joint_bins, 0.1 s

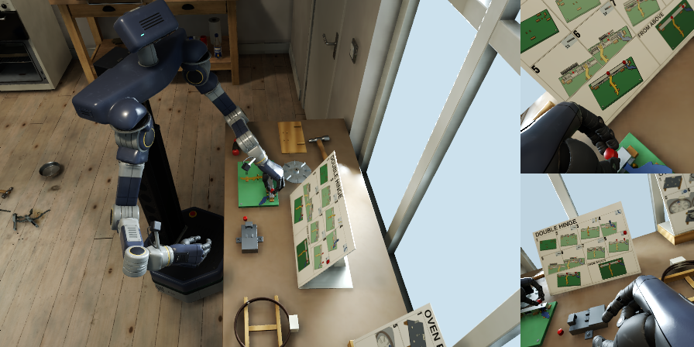R joints 86 36 -40 84 90 -103 -6, 386 -369 1040, -7 82 -57, 100 8 0, 9, tips 15 30 124, 15 64 125, 6 43 74, -10 41 66, -21 40 59. L joints 21 30 -68 98 1 -83 59, 485 20 912, 1 -11 -99, -100 -10 0, 7, tips 14 -36 124, 24 -58 125, 6 -60 125, -10 -43 56, -22 -41 51. Torso joints 651. Base. Camera 807 -908 2077, -25 63 -74, 93 37 0

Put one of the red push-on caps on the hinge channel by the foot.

128 128 128 128 128 128 128 24 128 128 128 128 128 128 128 128 128 128 128 128 128 128 128 130 126 128 129 129 131 127 0 128 128 128 128 128 128 128 128 128 128 128 128 128 128 128 128 128 128 128
